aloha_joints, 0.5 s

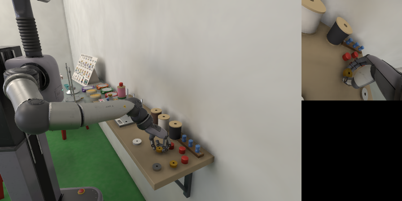R joints 82 62 87 100 -128 -60 62, 566 -244 19, -1 0 -100, 98 -21 0, 22, tips 13 22 104, 20 56 105, 5 56 105, -8 34 55. Torso joints 760. Base. Camera 491 -835 462, 7 92 -38, 100 -7 -1
[1.428, 1.077, 1.513, 1.739, -2.240, -1.039, 1.086, 0.27, 0.013, 0.022, 0.104, 0.020, 0.056, 0.105, 0.005, 0.056, 0.105, -0.008, 0.034, 0.055, 0.760, 0.000, 0.000, 0.000]

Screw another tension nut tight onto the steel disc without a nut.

[1.476, 1.085, 1.524, 1.753, -2.195, -1.079, 1.057, 0.07, 0.013, 0.033, 0.101, 0.019, 0.051, 0.104, 0.005, 0.050, 0.103, -0.008, 0.034, 0.051, 0.760, 0.000, 0.000, 0.000]
